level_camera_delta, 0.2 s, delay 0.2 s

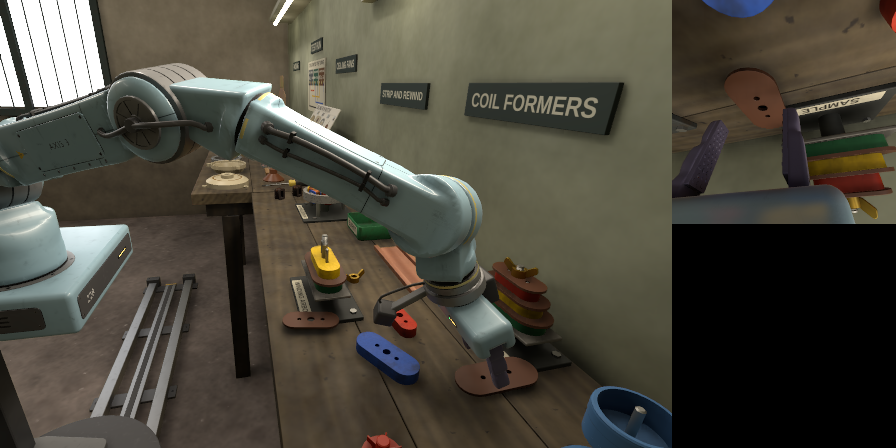R 184 301 377, 40 91 8, -18 -1 98, 55. Camera 1165, 1 36 93, 100 -3 0

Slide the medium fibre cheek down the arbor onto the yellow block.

R505510500500500500500
